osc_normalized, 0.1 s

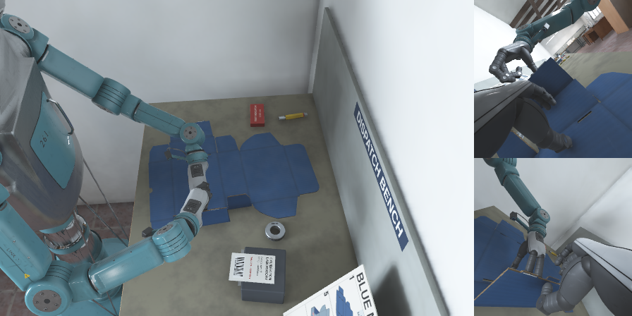R 488 -173 123, 22 39 -89, 44 78 45, 25, tips 17 19 106, 16 75 107, 6 43 74. L 476 -118 35, 2 -42 -91, -4 91 -42, 65, tips 14 -6 125, 21 -87 125, 4 -87 125. Base. Camera 514 -794 1046, 8 64 -76, 99 -16 -3

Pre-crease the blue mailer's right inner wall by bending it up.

[-0.003, -0.056, 0.007, -0.021, 0.013, 0.000, 0.48, -0.006, 0.006, 0.002, 0.000, 0.000, 0.000, 0.000, 0.000, 0.000, 0.000, 0.000, 0.000, 0.000, 0.000, 0.000, -0.42, 0.000, 0.000, 0.000, 0.000, 0.000, 0.000, 0.000, 0.000, 0.000, 0.000, 0.000, 0.000]
